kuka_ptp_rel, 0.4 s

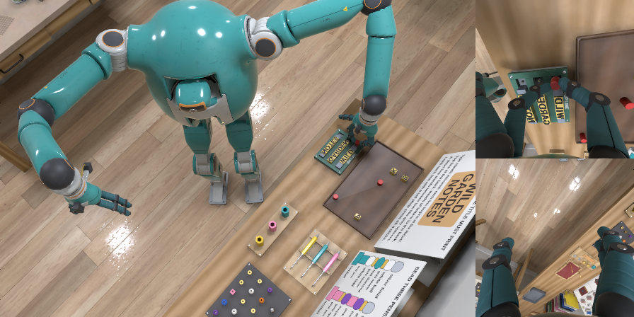R joints 98 55 -59 74 -84 110 132, 529 -228 338, 0 0 -100, 0 100 0, 126, tips 0 -75 146, 12 74 147, -12 74 147. L joints 26 119 -69 116 -73 39 40, 199 539 46, -3 -5 -100, 78 62 -5, 56, tips 0 15 145, 12 -104 128, -12 -12 147. Torso joints 486. Base. Camera 910 274 1361, -45 -11 -89, 0 99 -12

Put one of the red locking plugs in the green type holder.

L: PTP_REL {A1 0.38, A2 -1.43, A3 -0.14, A4 -2.00, A5 2.62, A6 1.21, A7 -3.23}
L: GRIP(41.0)
